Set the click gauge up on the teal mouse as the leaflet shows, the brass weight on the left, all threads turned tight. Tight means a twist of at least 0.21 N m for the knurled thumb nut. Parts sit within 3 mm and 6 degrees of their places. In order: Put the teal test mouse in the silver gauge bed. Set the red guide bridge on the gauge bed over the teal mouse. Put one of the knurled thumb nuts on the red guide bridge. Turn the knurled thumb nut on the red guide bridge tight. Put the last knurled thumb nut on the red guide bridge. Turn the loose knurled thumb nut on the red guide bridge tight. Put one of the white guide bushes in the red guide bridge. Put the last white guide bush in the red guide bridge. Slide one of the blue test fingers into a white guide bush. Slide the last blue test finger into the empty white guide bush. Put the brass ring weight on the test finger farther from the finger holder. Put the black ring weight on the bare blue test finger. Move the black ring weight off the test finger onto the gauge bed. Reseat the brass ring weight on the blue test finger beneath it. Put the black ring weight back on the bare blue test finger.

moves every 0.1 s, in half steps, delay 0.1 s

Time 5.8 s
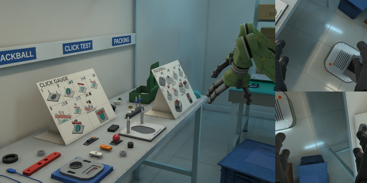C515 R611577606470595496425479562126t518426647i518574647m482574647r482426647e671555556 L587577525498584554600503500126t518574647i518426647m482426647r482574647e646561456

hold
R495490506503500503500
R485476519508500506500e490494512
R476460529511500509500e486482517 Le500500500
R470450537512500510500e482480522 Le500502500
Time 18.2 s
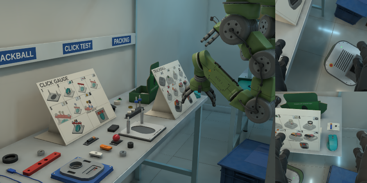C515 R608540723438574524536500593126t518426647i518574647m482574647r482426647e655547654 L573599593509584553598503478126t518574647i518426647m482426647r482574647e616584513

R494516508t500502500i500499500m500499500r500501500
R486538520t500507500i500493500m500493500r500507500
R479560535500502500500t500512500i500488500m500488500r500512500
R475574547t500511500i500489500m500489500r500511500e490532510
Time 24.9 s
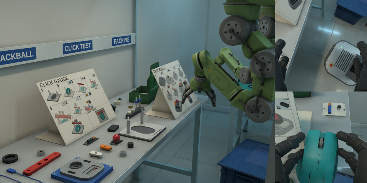C515 R602605734439574527540499592057t518463646i518536647m482540647r482461647e654578645 L573599593509584553598503478126t518574647i518426647m482426647r482574647e616583513

R534448424m500483497
R527458439m500482497r500515498
R520470457r500516498
R511484478m500481497
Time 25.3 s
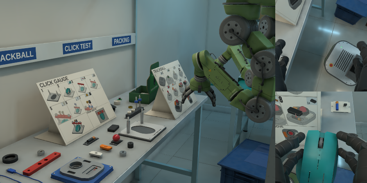C515 R608596719439574527539499592057t518463646i518536647m482539647r482460647e657579633 L573599592509584553598503478126t518574647i518426647m482426647r482574647e616583513

Rr500517498
Rm500480497
Rr500518497
Rm500480496r500519497
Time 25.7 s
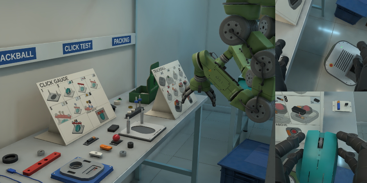C515 R609595718438574527539499592057t518463646i518536647m482539647r482460647e657579631 L573599593509584553598503478126t518574647i518426647m482426647r482574647e616583513

Rm500480496r500520497
Rm500479496
Rr500521497 B500501499
Rr500522496 B500503499
Rm500478496 B500505498
Rm500478495r500523496 B499506497
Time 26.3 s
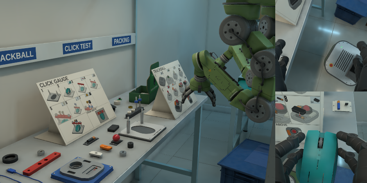C515 R609595718438574527539500592057t518463646i518536647m482539647r482460647e657579630 L573599592509584553598503478126t518574647i518426647m482426647r482574647e615583512

B499507496
Rm500477495r500524496 B499508496
B499509496
Rm500477495r500525495 B499510495
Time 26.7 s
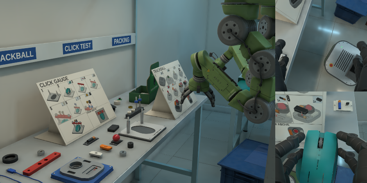C515 R609595715439574527540500592057t518463646i518536647m482538647r482460647e656579627 L571599590510584553597503477126t518574647i518426647m482426647r482574647e613583510

Rr500526495 B499510495
Rm500476495 B499510495
Rr500527495 B499510495
Rr500527494 B499510495
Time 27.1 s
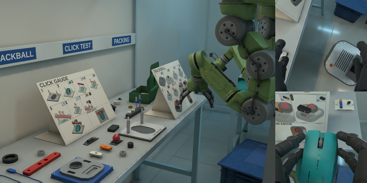C515 R608595712439574528541500591057t518463646i518536647m482538647r482460647e655579625 L569599588511584553597503476126t518574647i518426647m482426647r482574647e610583507

Rm500475494r500528494 B499509496
B499508497
Rm500474494 B499507497
Rr500529493 B499506497
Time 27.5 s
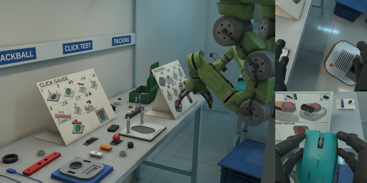C515 R608595710439574529543499590057t518463646i518536647m482538647r482461647e653579621 L567599586512584552597503475126t518574647i518426647m482426647r482574647e607583505

B499504497
Rr500530493 B500503499
R501498498m500473493
Rr500531493 B500501500
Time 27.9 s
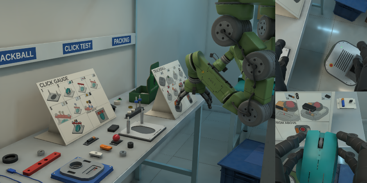C515 R608595708440574529543499590057t518463646i518536647m482539647r482461647e652579619 L566599585512584552597503474126t518574647i518426647m482426647r482574647e606583503

Rm500472493 B499501498
Rr500531492 B499503498
Rr500532492 B500505498
Rm500471493 B500507497
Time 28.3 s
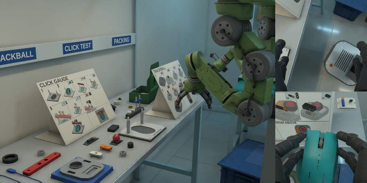C515 R608595708440574529544500590057t518463646i518536647m482539647r482461647e652579619 L566599585512584552596503474126t518574647i518426647m482426647r482574647e605583503

B499508496
Rm500470492r500533491 B499509496
B499510495
Rm500469492 B499510495
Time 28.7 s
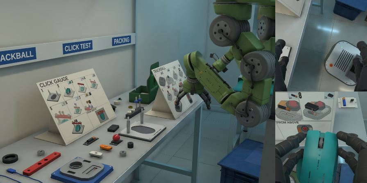C515 R607595705440574530545500590057t518463646i518536647m482539647r482461647e650579615 L564599582513584552596503473126t518574647i518426647m482426647r482574647e602583500

Rr500534491 B498510495
B499510495
Rm500468492 B499510495
Rr500535490 B499509496
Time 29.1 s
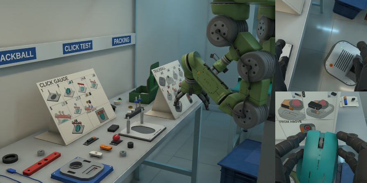C515 R607595702441574531546500589057t518463646i518536647m482539647r482461647e649579611 L562599580513584552596503471126t518574647i518426647m482426647r482574647e598583497

Rm500468491 B499509496
Rm500467491 B499508496
Rr500536490 B499506497
B499504498
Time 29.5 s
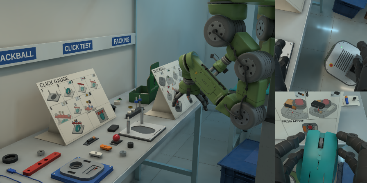C515 R607595700441574532547499588057t518463646i518536647m482539647r482461647e648579609 L560599578514584552595503470126t518574647i518426647m482426647r482574647e596583495

Rm500466491 B500503498
Rm500466490
Rm500465490r500537489 B500501500
B500502500
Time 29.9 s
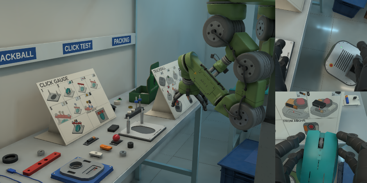C515 R607595699441574532547499588057t518463646i518536647m482539647r482461647e647579608 L560599577514584552595503469126t518574647i518426647m482426647r482574647e595583494

B500503498
Rm500464490r500538489 B499505497
B499506497
Rm500464489r500538488 B499507497
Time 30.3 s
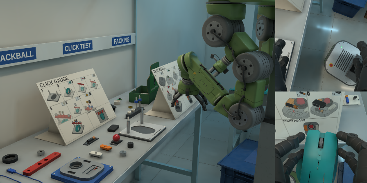C515 R607595698441574532548500588057t518463646i518536647m482539647r482461647e647579607 L559599577514584552595503469126t518574647i518426647m482426647r482574647e594583493

Rm500463489 B499508496
Rr500539488 B499509496
B499510495
Rm500462489 B499510495
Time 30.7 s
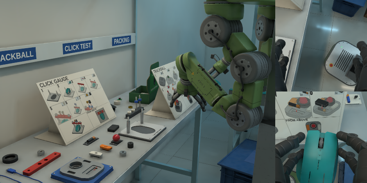C515 R606595695442574533549500587057t518463646i518536647m482539647r482462647e645579604 L557599575515584551595503468126t518574647i518426647m482426647r482574647e591583491

Rm500462488 B499510495
B499510495
Rm500461488r500540488 B499510495
B499509496
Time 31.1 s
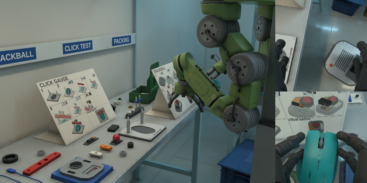C515 R606595692442574534550499587057t518463646i518536647m482539647r482462647e643579600 L555599572516584551594503467126t518574647i518426647m482426647r482574647e588583488

B499508496
B499507497
Rm500460488 B499506497
B499505498
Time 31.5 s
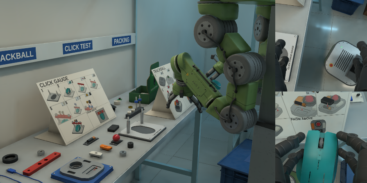C515 R605595690443574535551499586057t518463646i518536647m482539647r482462647e642579597 L553599571517584551594503465126t518574647i518426647m482426647r482574647e585583486

B500504498
hold
hold
B499501499
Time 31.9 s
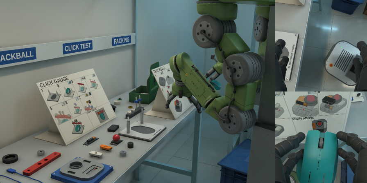C515 R605595689443574535552499586057t518463646i518536647m482539647r482462647e641579596 L552599570517584551594503465126t518574647i518426647m482426647r482574647e583583485

B499503498
B499505498
B500506498
B499508497
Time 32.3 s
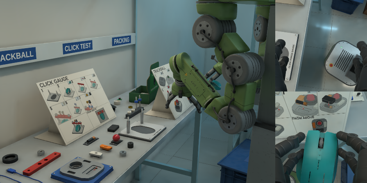C515 R605595688443574535552500585057t518463646i518536647m482539647r482462647e640579595 L552599569517584551593503465126t518574647i518426647m482426647r482574647e582583484

B499509496
B499509495
B499510495
B499510495
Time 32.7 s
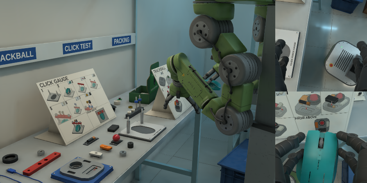C515 R604595685443574536553499585057t518463646i518536647m482539647r482462647e638579591 L549599567518584551593503463126t518574647i518426647m482426647r482574647e578583481

B499510495
B499510495
B499510495
B499509496
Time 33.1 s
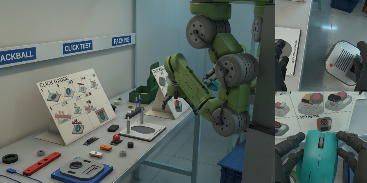C515 R604595682444574537554500584057t518463646i518536647m482539647r482462647e636579588 L547599565518584550592503462126t518574647i518426647m482426647r482574647e575583479

B499508496
B499507497
B499505497
B499503498
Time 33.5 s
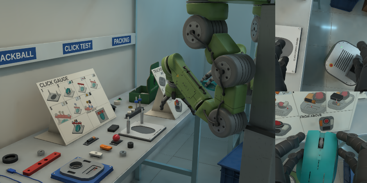C515 R603595680444574537555499583057t518463646i518536647m482539647r482462647e635579586 L545599563519584550592503461126t518574647i518426647m482426647r482574647e573583477

B500502499
hold
B500501499
B500503499
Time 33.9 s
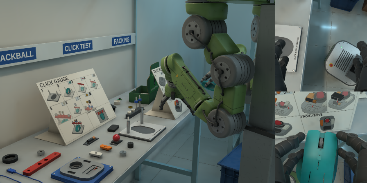C515 R603595679444574538555499583057t518463646i518536647m482539647r482462647e634579585 L544599563519584550592503461126t518574647i518426647m482426647r482574647e572583477

B500504498
B499506497
B499507497
B499508496
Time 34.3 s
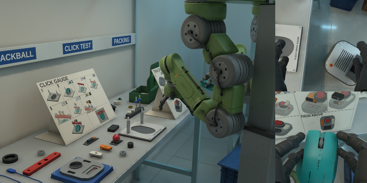C515 R603595678445574538556500583057t518463646i518536647m482539647r482462647e634579584 L544599562519584550592503460126t518574647i518426647m482426647r482574647e570583476

B499509496
B499510495
B499510495
B499510495
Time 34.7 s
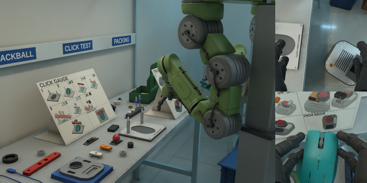C515 R602595676445574539557500582057t518463646i518536647m482539647r482462647e632579581 L541599560520584550591503459126t518574647i518426647m482426647r482574647e567583474

B499510495
B499510495
B499509496
B499508496
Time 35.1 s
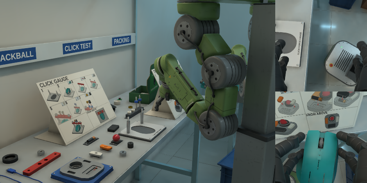C515 R601595673446574539558500581057t518463646i518536647m482539647r482462647e629579577 L539599558521584549590503458126t518574647i518426647m482426647r482574647e563583471

B499507497
B499506497
B499504498
B500503498
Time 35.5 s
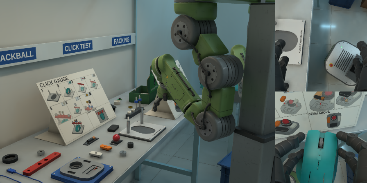C515 R600595670446574540559499581057t518463646i518536647m482539647r482462647e628579575 L537599557521584549590503457126t518574647i518426647m482426647r482574647e560583469

hold
B500501500
B499502499
B499505498
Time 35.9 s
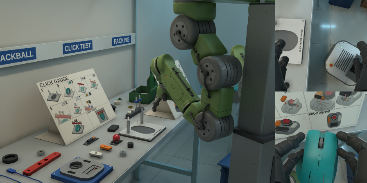C515 R600595670446574540559499580057t518463646i518536647m482539647r482462647e627579574 L536599556521584549590503456126t518574647i518426647m482426647r482574647e560583469

B499507496
B499509496
B499509496
B499510496
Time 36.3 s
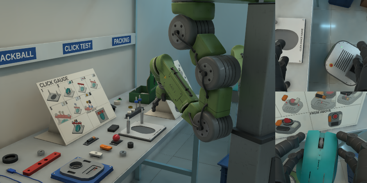C515 R600595668447574541560500580057t518463646i518536647m482539647r482462647e625579571 L535599555522584549589503455126t518574647i518426647m482426647r482574647e556583467

B499509495
B499509495
B499508496
B499506497
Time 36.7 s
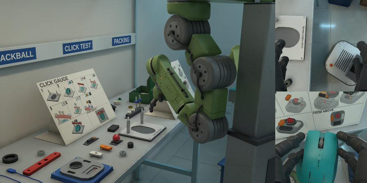C515 R599595665447574541561499579057t518463646i518536647m482539647r482462647e624579569 L532599553523584549589503454126t518574647i518426647m482426647r482574647e554583465

B500504498
hold
hold
hold
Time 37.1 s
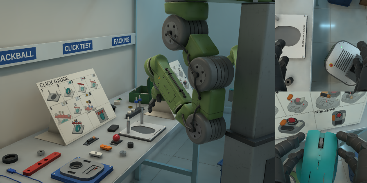C515 R598595664447574542562499579057t518463646i518536647m482539647r482462647e623579568 L531599552523584549589503454126t518574647i518426647m482426647r482574647e552583464

hold
hold
hold
L485490509505498504500
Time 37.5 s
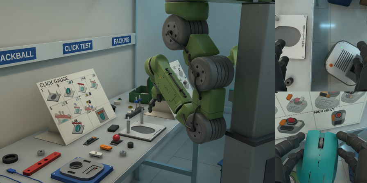C515 R599595664447574542562500579057t518463646i518536647m482539647r482462647e623579568 L531599553523584548589503454126t518574647i518426647m482426647r482574647e552583465

L471478520509494505500
L459470528512492507500
L453466532514490509500
L448460532515488510500
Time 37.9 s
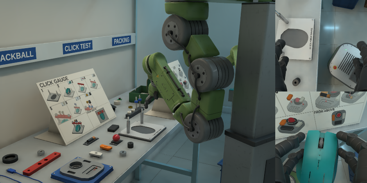C515 R598595664447574542562499579057t518463646i518536647m482539647r482462647e623579568 L526595557518582554590508457126t518574647i518426647m482426647r482574647e551584469

L443456531515488513500
L439450530517488514500
L434446526517486514500
L431442524517486514500e470508543
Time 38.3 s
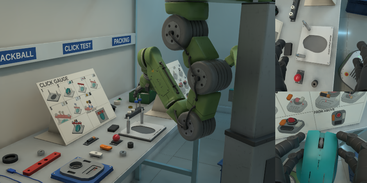C515 R598595664447574542562500579057t518463646i518536647m482539647r482462647e623579568 L513585564507577564592520466126t518574647i518426647m482426647r482574647e546586477

L431438521519486515500e466508545
L432436517517486517500e466504542
L431434511517486517500e464500538
L434432505516486518500e464496535
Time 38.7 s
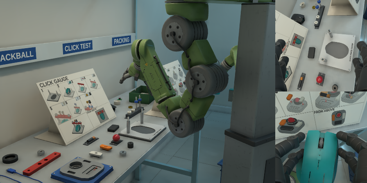C515 R598595664447574542562500579057t518463646i518536647m482539647r482462647e623579568 L496570570490567574592535481126t518574647i518426647m482426647r482574647e537587489

L438432500516486518500e463496532
L442434499514486517500e463494529
L444438496513486516500e464492525
L449442492511488515500e467492522
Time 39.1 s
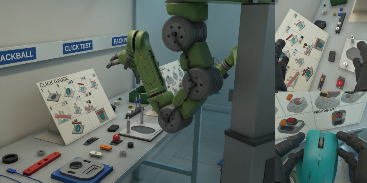C515 R598595664447574542562500579057t518463646i518536647m482539647r482462647e623579568 L484558571477557578588546493126t518574647i518426647m482426647r482574647e531586494

L456446490511490515500e469492519
L465452489510492513500e473494514
L472460490508492509500e477492512
L485476493505494507500e486496507
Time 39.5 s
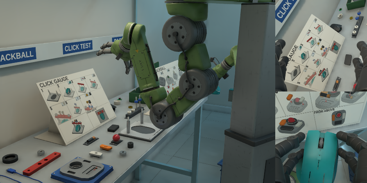C515 R598595664447574542562500579057t518463646i518536647m482539647r482462647e623579568 L474546570465548580583555503126t518574647i518426647m482426647r482574647e524584499

Le496500502
L500498497
hold
hold
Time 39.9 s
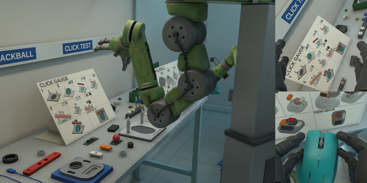C515 R598595664447574542562500579057t518463646i518536647m482539647r482462647e623579568 L471543569462546580582557506126t518574647i518426647m482426647r482574647e523583500

hold
L501498496
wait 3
R485484493500498500500
R465466486498496499500
R444446483500492497500
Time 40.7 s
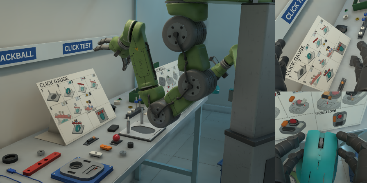C515 R596593663447574541561500579057t518463646i518536647m482539647r482462647e622579568 L472543569462546580582557506126t518574647i518426647m482426647r482574647e523583499

R430432478500490497500
R422426475498488496500
R421426474497486495500
R422424475498484496500
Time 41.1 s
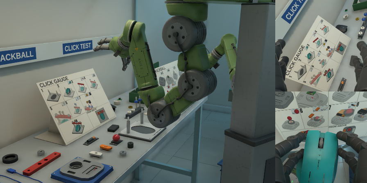C515 R581579659446576536555498584057t518463646i518536647m482539647r482462647e619574571 L471543569462546580582557506126t518574647i518426647m482426647r482574647e523583499

R422426475498484496500
R419432470498482496500
R415440461498482496500
R413454452498484496500
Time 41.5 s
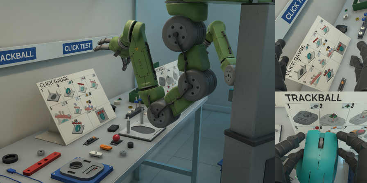C515 R563564653445579529544498590057t518463646i518536647m482539647r482462647e612564576 L471543569462546580582557506126t518574647i518426647m482426647r482574647e523583499

R411468445498484496500e463478501
R411480438498486496500e464488494
R411490435498488496500e465494486
R412494433498492499500e463498482
